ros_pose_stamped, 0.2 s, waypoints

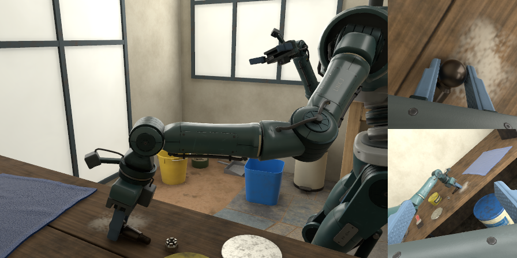R 342 -4 324, 30 95 -7, 87 -30 -40, 110. L 421 683 15, 32 13 -94, 35 -94 -1, 34. Camera 11 1098 382, 47 -84 -28, -87 -49 -1
right_pose: {position: {x: 0.3417, y: -0.0041, z: 0.3244}, orientation: {x: -0.666, y: -0.303, z: -0.455, w: 0.508}}
right_gripper: {position: 0.1100}
left_pose: {position: {x: 0.4206, y: 0.6827, z: 0.0150}, orientation: {x: -0.969, y: -0.173, z: -0.170, w: 0.038}}
left_gripper: {position: 0.0338}

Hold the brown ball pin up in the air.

right_pose: {position: {x: 0.3417, y: -0.0038, z: 0.3244}, orientation: {x: -0.666, y: -0.303, z: -0.455, w: 0.508}}
left_pose: {position: {x: 0.4206, y: 0.6825, z: 0.0307}, orientation: {x: -0.974, y: -0.142, z: -0.171, w: 0.032}}
left_gripper: {position: 0.0012}
